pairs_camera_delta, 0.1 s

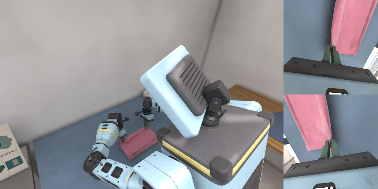R 33 248 1135, -3 92 40, -62 -33 71, 8. L -133 319 1029, 17 82 54, 58 36 -73, 6. Base. Camera 911, 2 -82 -57

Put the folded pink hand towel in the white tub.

R: position x=+0 y=-3 z=-2 rotation rx=+0.7 ry=-0.3 rz=+0.1 grip=-3 | L: position x=+0 y=-2 z=-2 rotation rx=+0.1 ry=-0.1 rz=+0.1 grip=-1 | base forward=+0 left=+0 turn_left=+0.0
